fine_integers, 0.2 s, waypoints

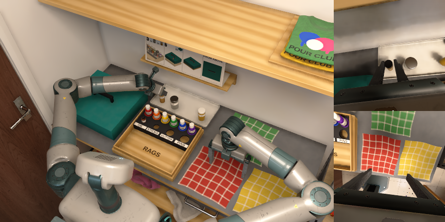R 476 -215 195, 0 0 -100, 0 -100 0, 128. L 798 298 80, 58 0 -82, 0 -100 0, 33. Base. Camera -209 -431 1404, 52 37 -77, 51 -86 -7
47610,-21510,19530,31414,-11,-36,12800,79850,29847,8021,29930,-55,9466,3294,0,0,0

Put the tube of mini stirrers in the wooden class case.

47617,-21509,19526,31415,-11,-36,12800,79817,29839,8000,29930,-60,9468,2994,-1,-8,-2
